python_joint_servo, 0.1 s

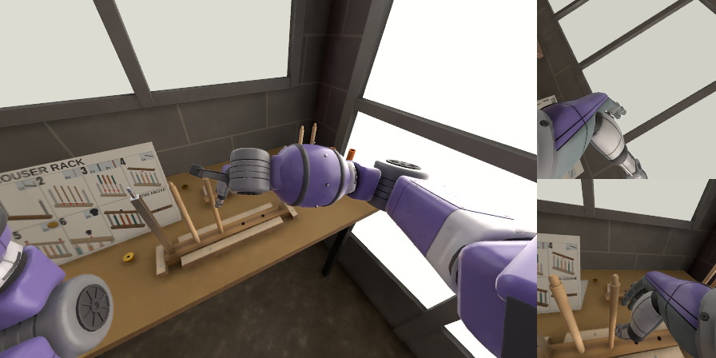R joints 87 42 -67 123 30 -86 105, 531 -75 205, 21 39 -90, 90 -43 3, 34, tips 15 22 125, 24 71 126, 6 71 125, -10 40 66. L joints 80 -2 3 129 4 -89 89, 563 156 589, 75 -65 9, -65 -76 0, 96, tips 15 12 123, 21 -106 124, 4 -106 125, -13 -107 122. Torso joints 426. Base. Head -27 40. Camera 164 -38 557, 68 -34 -65, -45 -89 0
right.servo_j([1.513, 0.736, -1.177, 2.145, 0.528, -1.492, 1.831])
right.gripper.move(0.034)
right.move_thumb(0.015, 0.022, 0.125)
right.move_index(0.024, 0.071, 0.126)
right.move_middle(0.006, 0.071, 0.125)
right.move_ring(-0.010, 0.040, 0.066)
left.servo_j([1.399, -0.038, 0.060, 2.255, 0.075, -1.553, 1.558])
left.gripper.move(0.096)
left.move_thumb(0.015, 0.012, 0.123)
left.move_index(0.021, -0.106, 0.124)
left.move_middle(0.004, -0.106, 0.125)
left.move_ring(-0.013, -0.107, 0.122)
torso.move(0.426)
base.move(0.000, 0.000, 0.000)
head.move(-0.467, 0.702)

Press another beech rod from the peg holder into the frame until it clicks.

right.servo_j([1.590, 0.795, -1.115, 2.174, 0.660, -1.535, 1.803])
right.move_ring(-0.010, 0.040, 0.065)
left.servo_j([1.393, -0.038, 0.059, 2.256, 0.075, -1.550, 1.558])
torso.move(0.427)
